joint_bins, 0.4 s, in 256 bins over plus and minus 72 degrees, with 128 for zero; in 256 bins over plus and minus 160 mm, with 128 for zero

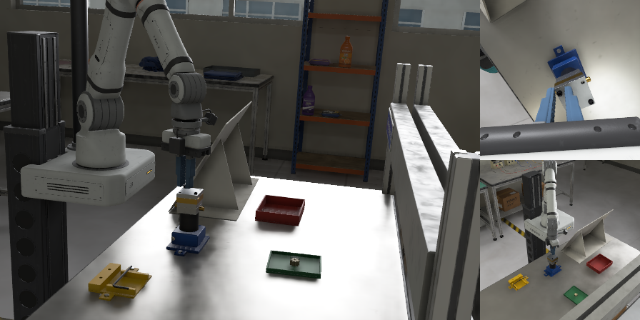R joints 40 19 118 0 43 71, 403 -284 949, 1 0 -100, 93 -36 1, 14. Torso joints 479. Base. Camera 761 -1538 1349, -17 95 -25, 98 19 5

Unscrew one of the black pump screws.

128 128 128 128 129 208 32 128 128 128 128
